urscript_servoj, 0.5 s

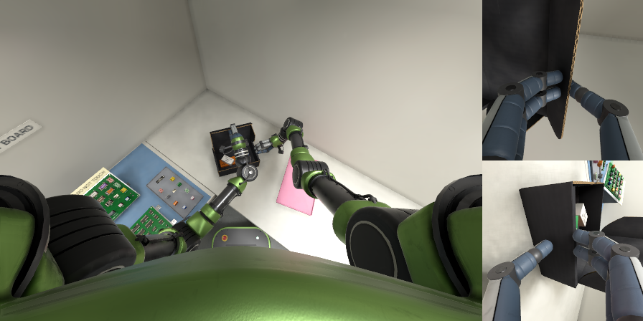R joints 4 32 42 21 -82 -115, 583 -101 66, -25 85 -46, -13 44 89, 26, tips 0 -22 146, 12 21 146, -12 21 147. L joints -41 -1 93 -116 -59 -78, 587 41 262, 92 27 -29, 28 8 96, 0, tips 0 9 143, 12 -8 144, -12 -8 144. Torso joints 777. Base. Head 0 63. Camera 93 -2 903, 45 0 -89, 0 -100 0
servoj([0.0706, 0.5614, 0.7304, 0.3734, -1.4395, -2.0027]) # right
rq_move(203) # right
set_thumb([0.000, -0.022, 0.146]) # right
set_index([0.012, 0.021, 0.146]) # right
set_middle([-0.012, 0.021, 0.147]) # right
servoj([-0.7145, -0.0190, 1.6287, -2.0172, -1.0354, -1.3635]) # left
rq_move(254) # left
set_thumb([0.000, 0.009, 0.143]) # left
set_index([0.012, -0.008, 0.144]) # left
set_middle([-0.012, -0.008, 0.144]) # left
set_torso([0.777])
set_base([0.000, 0.000, 0.0000])
set_head([-0.0011, 1.0992])

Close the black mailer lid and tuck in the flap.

servoj([0.0663, 0.5661, 0.7086, 0.3632, -1.4233, -2.0001]) # right
rq_move(235) # right
set_thumb([0.000, -0.021, 0.145]) # right
set_index([0.012, 0.006, 0.142]) # right
set_middle([-0.012, 0.007, 0.143]) # right
servoj([-0.7126, 0.0873, 1.1124, -2.4297, -1.4148, -0.9149]) # left
rq_move(255) # left
set_thumb([0.000, -0.008, 0.134]) # left
set_index([0.012, 0.004, 0.139]) # left
set_middle([-0.012, 0.003, 0.139]) # left
set_torso([0.776])
set_base([0.000, 0.000, 0.0001])
set_head([0.0015, 1.0991])
